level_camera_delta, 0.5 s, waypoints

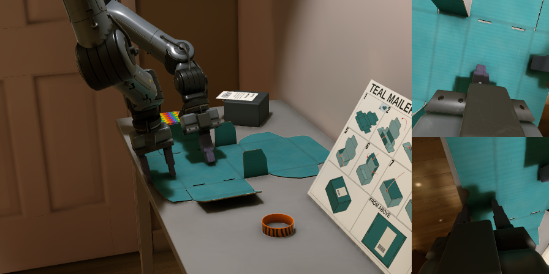R -138 688 1561, 16 99 5, 94 -17 31, 51. L -14 686 1648, 22 89 -40, -94 8 -34, 0. Base. Camera 706, -1 36 93, 100 4 0

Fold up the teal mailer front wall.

R512481502501501499499 L495513498500500501501 B500500500
